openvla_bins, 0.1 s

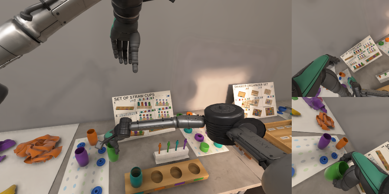R -167 262 604, 0 88 47, -73 -32 61, 48, tips 16 14 124, 24 78 125, 6 77 125, -10 43 56, -22 41 51. L -48 -108 392, 0 88 47, 29 45 -84, 96, tips 15 12 123, 21 -106 124, 4 -106 125, -13 -107 122, -28 -104 102. Base. Head -17 27. Camera 637, 1 -88 -47

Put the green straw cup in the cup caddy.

128 128 128 128 128 128 90 128 128 128 128 128 128 128 128 128 128 128 128 128 128 128 128 128 128 129 128 128 255 128 128 128 128 128 128 128 128 128 128 128 128 128 128 128 138 124 117 128 128
